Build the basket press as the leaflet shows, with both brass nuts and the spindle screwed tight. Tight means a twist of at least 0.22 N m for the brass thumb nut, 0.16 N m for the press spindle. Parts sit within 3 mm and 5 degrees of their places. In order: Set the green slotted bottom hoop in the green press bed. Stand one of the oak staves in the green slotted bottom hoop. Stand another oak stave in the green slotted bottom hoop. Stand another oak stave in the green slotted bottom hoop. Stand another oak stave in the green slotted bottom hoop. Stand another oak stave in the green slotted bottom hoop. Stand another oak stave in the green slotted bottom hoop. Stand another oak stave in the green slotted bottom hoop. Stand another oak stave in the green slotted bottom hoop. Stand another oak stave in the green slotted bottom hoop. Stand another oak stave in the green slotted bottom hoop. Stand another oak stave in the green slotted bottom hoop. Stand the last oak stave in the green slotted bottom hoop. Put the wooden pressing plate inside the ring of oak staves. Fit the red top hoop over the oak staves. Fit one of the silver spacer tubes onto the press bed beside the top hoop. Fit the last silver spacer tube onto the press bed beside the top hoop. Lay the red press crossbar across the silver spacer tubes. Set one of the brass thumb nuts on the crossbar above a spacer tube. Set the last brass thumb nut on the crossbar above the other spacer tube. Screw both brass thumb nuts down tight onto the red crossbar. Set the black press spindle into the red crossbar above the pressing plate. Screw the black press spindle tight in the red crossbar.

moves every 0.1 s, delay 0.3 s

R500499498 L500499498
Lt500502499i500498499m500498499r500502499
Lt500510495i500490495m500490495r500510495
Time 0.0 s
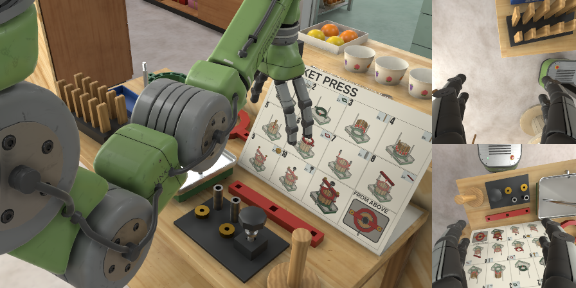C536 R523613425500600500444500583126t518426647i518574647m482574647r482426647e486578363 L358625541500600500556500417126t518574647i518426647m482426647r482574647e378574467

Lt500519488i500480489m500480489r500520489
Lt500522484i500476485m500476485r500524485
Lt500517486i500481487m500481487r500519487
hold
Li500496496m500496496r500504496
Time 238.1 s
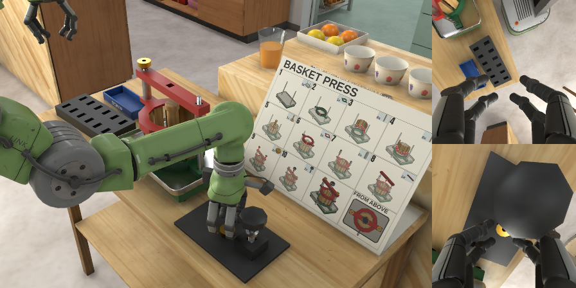C536 R504675419500600500466500406032t519477647i518524647m482524647r482476646e442600374 L395614527500600500405500470053t518534647i518466647m482482647r482519647e372575458

hold
R500494499
R500491499
R500497499
R499506499
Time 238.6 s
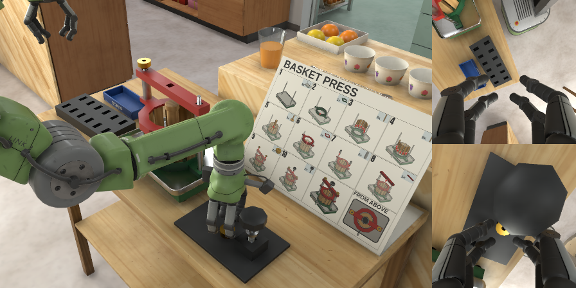C536 R504675419500600500466500406032t519477647i518524647m482524647r482476646e442600374 L396614527500600500405500470053t518534647i518466647m482482647r482519647e372575458

R500506499
hold
hold
hold
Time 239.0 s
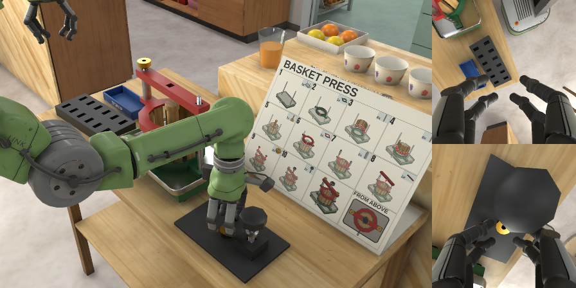C536 R504674419500600500466500406032t519477647i518524647m482524647r482476646e442600374 L395614527500600500405500470053t518534647i518466647m482482647r482519647e372575458

R499506499
R499511499
R499513499
R499512499
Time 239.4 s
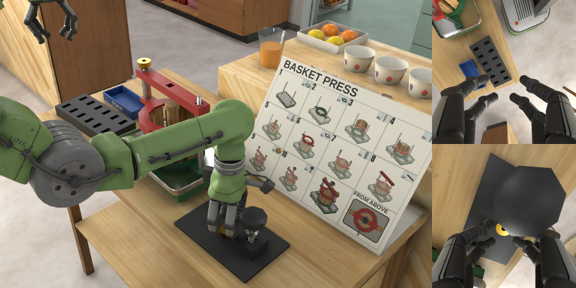C536 R504675419500600500466500406032t519477647i518524647m482524647r482476646e442600374 L396614527500600500405500470053t518534647i518466647m482482647r482519647e372575458

R500507500
hold
hold
hold
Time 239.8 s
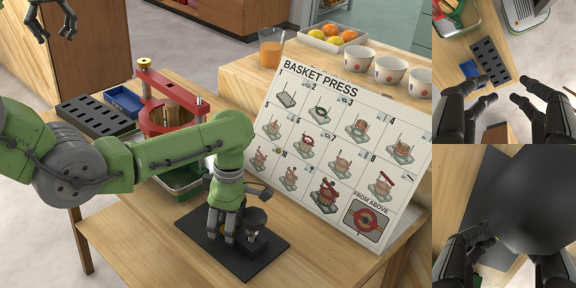C536 R504680419500600500466500406031t519477647i518524647m482524647r482476646e443601374 L395614528500600500405500470053t518534647i518466647m482482647r482519647e372575458

R500493499
R500488499
R500486499
R500488499
R500493499
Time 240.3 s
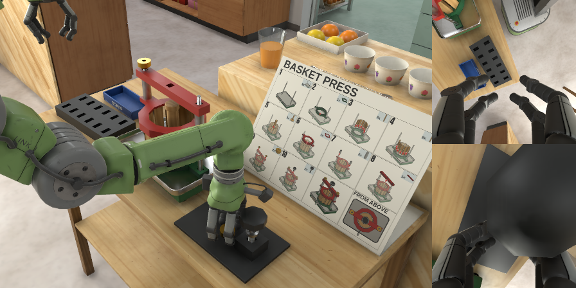C536 R504679419500600500466500406032t519477647i518524647m482524647r482476646e443601374 L395614527500600500405500470053t518534647i518466647m482482647r482519647e372575458

hold
hold
R499499500
hold
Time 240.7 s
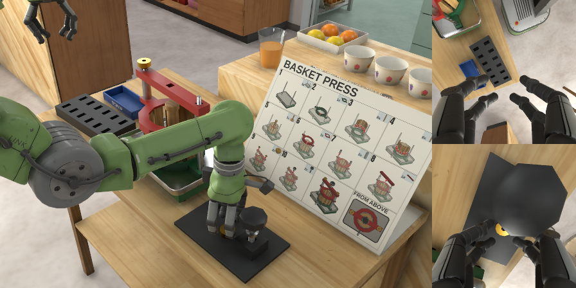C536 R504675419500600500466500406032t519477647i518524647m482524647r482476646e442600374 L395614527500600500405500470053t518534647i518466647m482482647r482519647e372575458

hold
hold
R500495499
R500492499
R500497499
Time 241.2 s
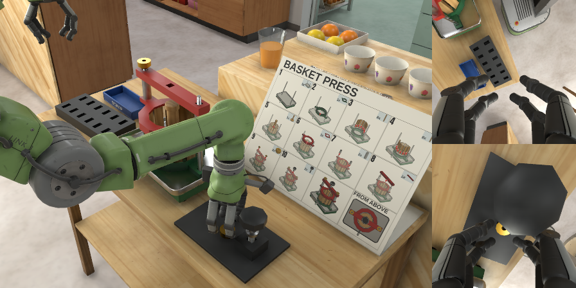C536 R504675419500600500466500406032t519477647i518524647m482524647r482476646e442600374 L396614527500600500405500470053t518534647i518466647m482482647r482519647e372575458

R499505499
R499506499
hold
hold
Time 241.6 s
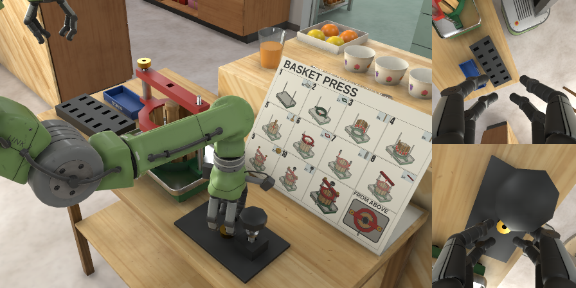C536 R504673419500600500466500406032t519477647i518524647m482524647r482476646e442599374 L396614527500600500405500470053t518534647i518466647m482482647r482519647e372575458

hold
R499505499
R499511499
R500513499
